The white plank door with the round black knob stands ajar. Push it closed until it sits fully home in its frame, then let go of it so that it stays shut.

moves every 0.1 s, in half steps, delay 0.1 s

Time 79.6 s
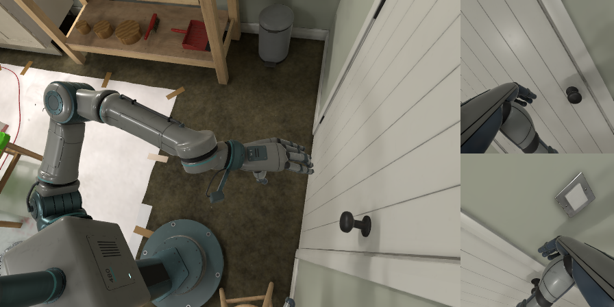C569 R523616219547517587584523451093t515490622i521603619m504605623r487605619l472602598e462659128 L519644288545589491411544489093t515510622i522396619m504395623r487394619l472398598e396616328

done
